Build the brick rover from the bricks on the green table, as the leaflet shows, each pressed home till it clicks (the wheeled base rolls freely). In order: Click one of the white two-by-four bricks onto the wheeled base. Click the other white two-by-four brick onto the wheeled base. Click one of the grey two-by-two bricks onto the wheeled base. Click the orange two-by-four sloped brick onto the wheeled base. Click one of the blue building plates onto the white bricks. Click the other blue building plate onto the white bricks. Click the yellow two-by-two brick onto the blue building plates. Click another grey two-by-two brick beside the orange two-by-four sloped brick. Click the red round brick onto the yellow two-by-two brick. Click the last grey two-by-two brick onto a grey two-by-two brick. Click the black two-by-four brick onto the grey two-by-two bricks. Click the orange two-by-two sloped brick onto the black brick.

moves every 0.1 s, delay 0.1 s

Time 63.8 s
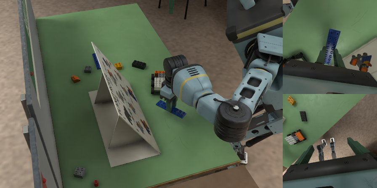C543 R536685591499600500520500598110e581647652 L528733477500600500447499415025e556676409

L488490553500476500500e457492540
L490490549500478500500e464492540
L491492545501480500500e470494539
L492497535501483500500e479497530
L494501526500487500500e485498523
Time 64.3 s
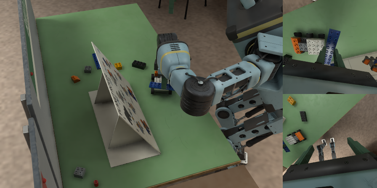C543 R536685591499600500520500598110e581647652 L522729504500600500486500401025e538673430

L497505515500492501500
L499508505
L500506500
hold
hold
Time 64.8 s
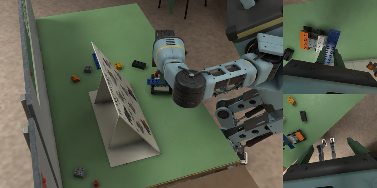C543 R536685591499600500520500598110e581647652 L521731509500600500496500400025e536673434

L500500500
hold
L500501500
L500503500
L500504500
L500504500
L500504500
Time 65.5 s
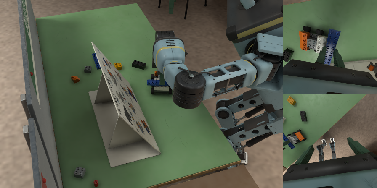C543 R536685591499600500520500598110e581647653 L521732509500600500496500400025e535674434

L500504500
L500506499
L500509499
L500512499
L500514499
